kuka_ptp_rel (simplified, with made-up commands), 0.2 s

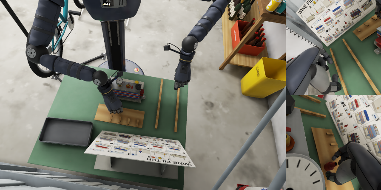R joints 46 33 -75 98 27 -57 46, 528 -63 837, 0 0 -100, 90 43 0, 20, tips 15 22 124, 15 72 125, 6 43 74, -10 40 66, -21 39 59. L joints 70 71 -90 120 50 -47 43, 490 261 952, 0 0 -100, -94 34 0, 18, tips 17 -24 106, 17 -70 108, 7 -44 74, -10 -40 66, -21 -39 60. Torso joints 764. Camera 892 -66 1751, -41 16 -90, 21 97 8

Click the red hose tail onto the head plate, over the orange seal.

R: PTP_REL {A1 -0.51, A2 -0.24, A3 -0.11, A4 -0.84, A5 -0.50, A6 0.78, A7 -0.06}
L: GRIP(19.0)
